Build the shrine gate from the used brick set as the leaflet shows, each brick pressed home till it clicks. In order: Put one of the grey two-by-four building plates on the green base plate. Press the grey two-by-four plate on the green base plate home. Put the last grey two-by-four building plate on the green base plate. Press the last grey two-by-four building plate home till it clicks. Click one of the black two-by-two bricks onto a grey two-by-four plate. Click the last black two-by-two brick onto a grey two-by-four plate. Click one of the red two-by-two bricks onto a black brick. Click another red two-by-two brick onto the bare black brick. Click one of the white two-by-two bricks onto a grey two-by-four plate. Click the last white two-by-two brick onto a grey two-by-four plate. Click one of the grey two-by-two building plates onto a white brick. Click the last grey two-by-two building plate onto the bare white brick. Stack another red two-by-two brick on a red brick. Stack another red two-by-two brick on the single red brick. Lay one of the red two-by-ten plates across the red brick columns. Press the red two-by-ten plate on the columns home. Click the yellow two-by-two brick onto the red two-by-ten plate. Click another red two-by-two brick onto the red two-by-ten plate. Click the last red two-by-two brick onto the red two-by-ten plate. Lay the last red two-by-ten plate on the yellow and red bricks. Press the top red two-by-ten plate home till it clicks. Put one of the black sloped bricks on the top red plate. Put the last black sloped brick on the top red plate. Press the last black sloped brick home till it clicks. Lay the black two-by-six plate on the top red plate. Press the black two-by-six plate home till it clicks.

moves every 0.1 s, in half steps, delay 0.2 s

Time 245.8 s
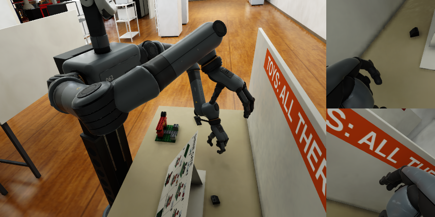C533 R548595387500600500584500445096t517487622i529606623m506607625r482607621e463558338 L554704442479597491446496584026t517483608i527425609m506456574r487459566e528597531

L474502403498516510500
L472502403498514510500
L473502401498514510500
L474504405498514510500
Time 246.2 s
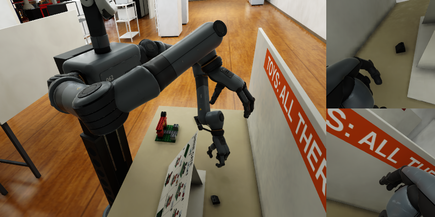C533 R548595387500600500584500445096t517487622i529606623m506607625r482607621e463558338 L548704421471595493457494590026t517483608i527425609m506456574r487459566e539598515

L476502405498512508500
R500500498 L476502411498510506500
L478502419500510506500
L482502430500508506500
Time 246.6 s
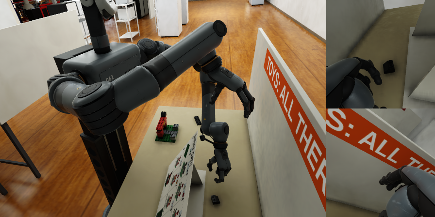C533 R548595387500600500584500445096t517487622i529606623m506607625r482607621e463558338 L542705401464593494466492594026t517483608i527425609m506456574r487459566e545598493

L484500440500506504500
L485502452500504502500e491508454
L489500464e493510470
L493502478
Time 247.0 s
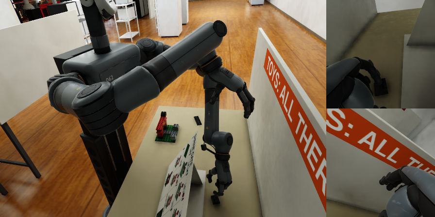C533 R548595387500600500584500445096t517487622i529606623m506607625r482607621e463558338 L538705386460591497472491596026t517483608i527425609m506456574r487459566e546596475

L496500488
L498500496
hold
hold
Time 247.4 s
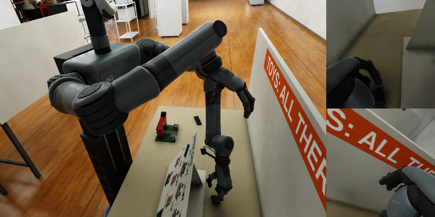C533 R548595387500600500584500445096t517487622i529606623m506607625r482607621e463558338 L537706382460591497472491596026t517483608i527425609m506456574r487459566e544597470

L504506492
L508512484500498500500
L510520482
L508526486500498500500
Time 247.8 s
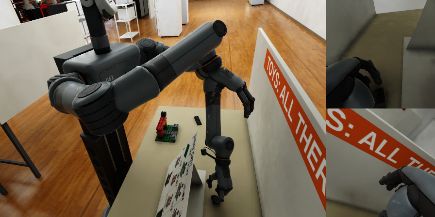C533 R548595387500600500584500445096t517487622i529606623m506607625r482607621e463558338 L537706381460591496472491596026t517483608i527425609m506456574r487459566e544598469

L504528492
L502524498t500497500i500503500
L500518500t500495500i499505500
L500514500
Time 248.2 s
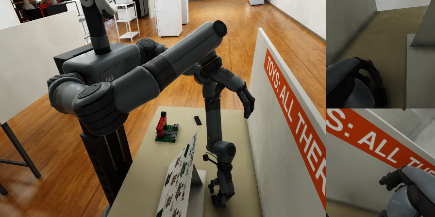C533 R548595387500600500584500445096t517487622i529606623m506607625r482607621e463558338 L539712378459591496471491595026t517483608i527425609m506456574r487459566e541602465

L500508500t500497500i499505500
Lt500498500i499505500
L500500500t500498500i499505500
Lt500502500i500501500
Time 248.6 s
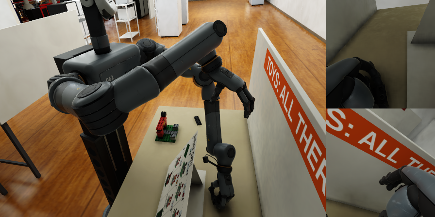C533 R548595387500600500584500445096t517487622i529606623m506607625r482607621e463558338 L539714378460591496471491595018t517478608i526431609m506456574r487459566e540605464

Lt501496498i500505497m500500499r500500499
Lt501489497i499510495m500500497r500500497
L500498500t502484495i499514493
L506488508m500500497r500500497
L516478516t502484495i499516493m500500497r500500497
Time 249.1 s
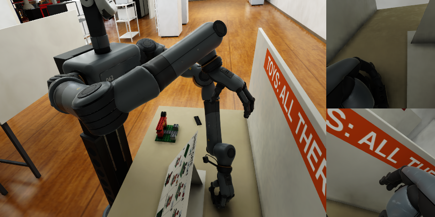C533 R548595387500600500584500445096t517487622i529606623m506607625r482607621e463558338 L539714378460591496471491595015t517477607i526434608m506456573r487459565e540605464

L529472531m500500497
L539468547m500500497r500500497
L550464561m500500497
L558462568498498502500i499516491m500500497r500499497
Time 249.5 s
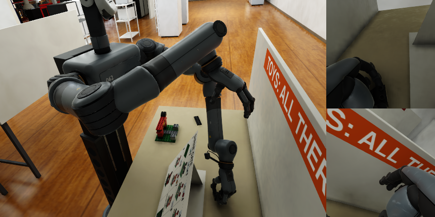C533 R548595387500600500584500445096t517487622i529606623m506607625r482607621e463558338 L542710381460592496471491595014t517476608i526434609m506456569r487459561e542601467

L560460572498490502500
L556460573500482502500m500500497r500499498
L542458579502476502500
L518460582500472502500
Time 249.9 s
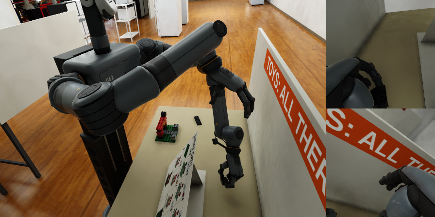C533 R548595387500600500584500445096t517487622i529606623m506607625r482607621e463558338 L554702395460591494468492594014t516475608i526434610m506456566r487459558e547592478

L472470575500468502500
L434478564500466502500
L417484552500466502500
L415488544500466500500e427558612
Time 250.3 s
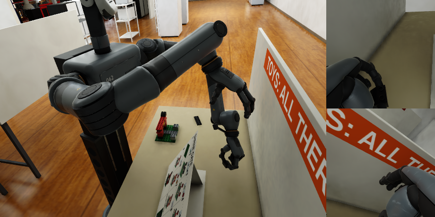C533 R548595387500600500584500445096t517487622i529606623m506607625r482607621e463558338 L557695412461591486449492586014t516475608i526434610m506456564r487458557e546588502

L413492542500464500500e424552592
L415494544498464502500e422542580
L417494552498462502500e420532574
L420494560498462502500e420520568
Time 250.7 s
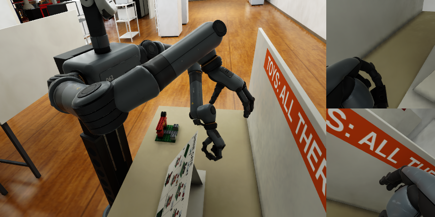C533 R548595387500600500584500445096t517487622i529606623m506607625r482607621e463558338 L540692422466591476429491570014t516475608i526434610m506456564r487458557e531599527

L424494564498462502500e424508560
L426496570498462502500e425496556
L428496574498462502500e427488552
L430498576498462502500e431482546
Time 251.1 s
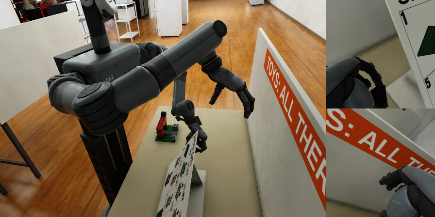C533 R548595387500600500584500445096t517487622i529606623m506607625r482607621e463558338 L524690434473590467413491548014t516475608i526434610m506456564r487458557e515603541

L430498578498464502500e437474540
L428496576498466502500e443468535
L428498578500470502500e451466527
L430498578500474502500e459462523
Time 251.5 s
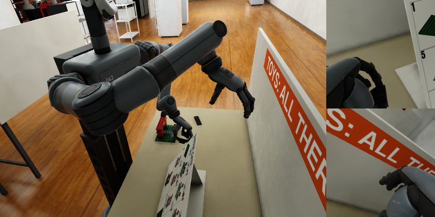C533 R548595387500600500584500445096t517487622i529606623m506607625r482607621e463558338 L509688450483590459403492522014t516475608i526434610m506456564r487458557e500598552

L432496576500480500500e472460517
L436496572500488500500
L442498567
L448500559
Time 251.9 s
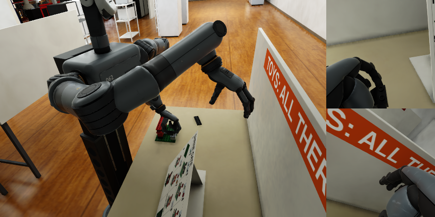C533 R548595387500600500584500445096t517487622i529606623m506607625r482607621e463558338 L495687467491590456400491504014t516475608i526434610m506456564r487458557e492590557

L457500551
L465500539
L473504525498500500500e466488509
L482506518e436484516
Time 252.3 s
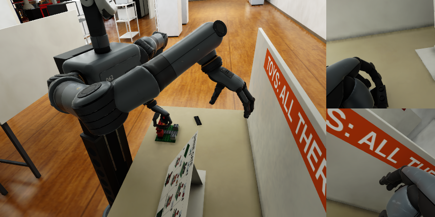C533 R548595387500600500584500445096t517487622i529606623m506607625r482607621e463558338 L484686480491589456400491502014t516475608i526434610m506456564r487458557e491582558

L490506516e448486513
R498500502 L496502508502500500500e458490507
R500500500 Le494500500
hold
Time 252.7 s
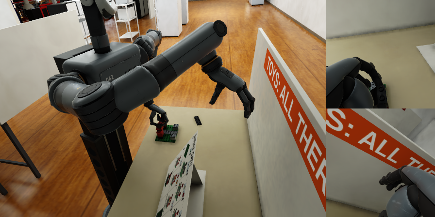C533 R548595387500600500584500445096t517487622i529606623m506607625r482607621e463558338 L479687484491589455400491502014t516475608i526434610m506456564r487458557e482579560

hold
L500504500502500500500
L498506498504502498500e502512498
L498508498504502498500e504516496
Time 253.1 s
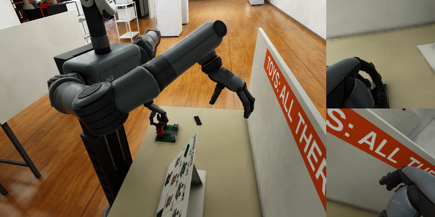C533 R548595387500600500584500445096t517487622i529606623m506607625r482607621e463558338 L480687484491589456400491502014t516475608i526434610m506456564r487458557e481579561

L498508498504502498500e504510500
L500510500e504512498
L500514500e504518496
L500514500e504514498
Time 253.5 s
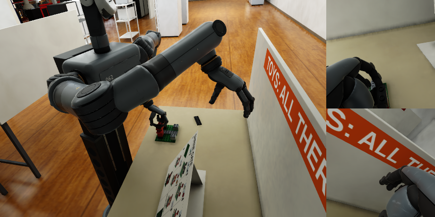C533 R548595387500600500584500445096t517487622i529606623m506607625r482607621e463558338 L479689484492591459400492503014t516475608i526434610m506456564r487458557e482581560

L500518502e502516498
L498520504t504485494i499516493m500499500r500499499e498516498
L498524504
hold
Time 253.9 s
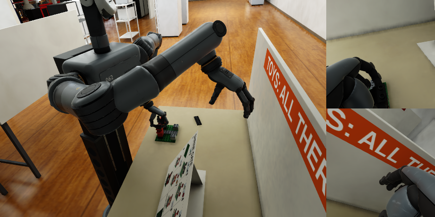C533 R547595387500600500584500445096t517487622i529606623m506607625r482607621e463558338 L480690484492591458400493503014t516476608i526434607m506456564r487458557e483583560

hold
hold
hold
L500504500t501486496
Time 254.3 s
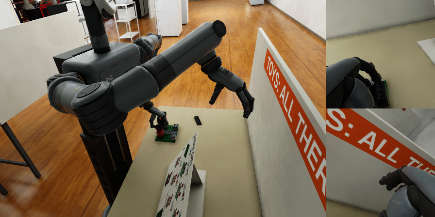C533 R547595387500600500584500445096t517487622i529606623m506607625r482607621e463558338 L479692484492591459400493503014t518475607i526434608m506455564r486457556e482584560

L500498500
L500494500
L500494500
hold
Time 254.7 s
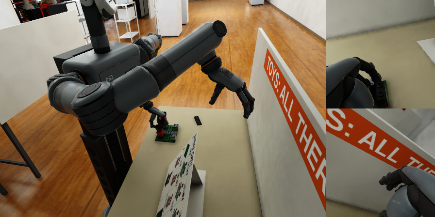C533 R548595387500600500584500445096t517487622i529606623m506607625r482607621e463558338 L479692484492591459400493503013t516475607i526434608m506455564r486457556e483584560

L498498500
hold
Lt505486495
L500500500500500498500
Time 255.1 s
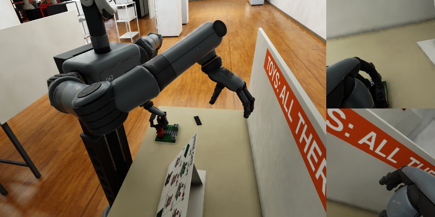C533 R548595387500600500584500445096t517487622i529606623m506607625r482607621e463558338 L479691484492591459400492503013t515474607i526434608m506455564r486457556e483584560

L502502498494500496500
L500504494490498496500e438498508
L502502498e410488510
L514500496496500494500e412488506
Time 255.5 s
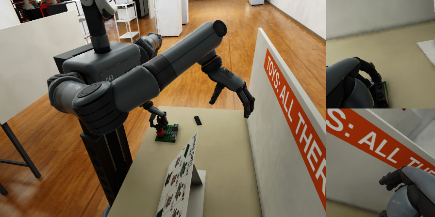C533 R548595387500600500584500445096t517487622i529606623m506607625r482607621e463558338 L479691484493590458400494503014t516475608i526434608m506455564r486457556e482584560

Le452498501
L492502506502498502500e496498500
L488504510e518496502
L496506504500500502500e514506498
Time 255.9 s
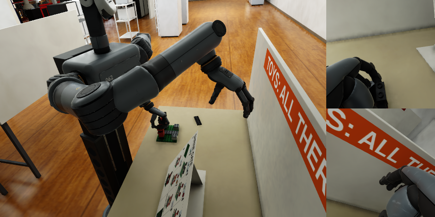C533 R547595387500600500584500445096t517487622i529606623m506607625r482607621e463558338 L481691483496589454400497503014t516475608i526434608m506455564r486457556e466582561

L500508500
L498512500
L498518500e480514497
L498522500e468514497
